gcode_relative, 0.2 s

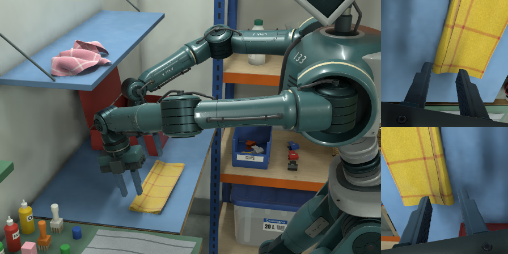R 529 -105 50, -24 0 -97, 97 2 -24, 35. L 529 117 52, -23 0 -97, -97 -1 23, 32. Base. Camera 147 1266 799, 17 -89 -42, -98 -19 0

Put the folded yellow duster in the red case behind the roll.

T1 G91 G1 X-2.8 Y0.3 Z-10.2 A-0.2 B-0.1 C0.0 S36.1
T2 G91 G1 X-2.0 Y-0.7 Z-11.3
